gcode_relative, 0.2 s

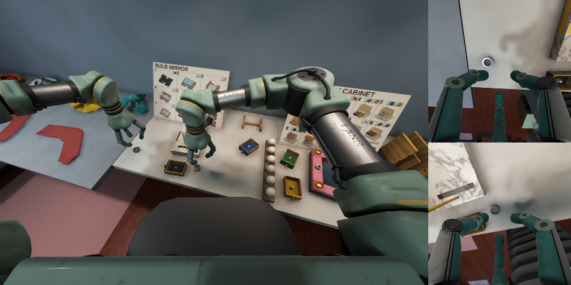R 430 60 905, 0 0 -100, -85 -53 0, 46, tips 0 -31 147, 27 15 146, -27 15 146. L 518 355 909, -1 0 -100, 32 -95 0, 46, tips 0 31 147, 27 -16 147, -27 -15 147. Base. Head 0 50. Camera 104 3 1378, 64 0 -77, 0 -100 0

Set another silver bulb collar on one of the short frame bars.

T1 G91 G1 X0.2 Y6.5 Z-20.4 A-0.4 B0.1 C4.1 S45.9
T2 G91 G1 X5.9 Y14.1 Z-22.7 A-0.4 B-0.2 C-1.4 S45.3
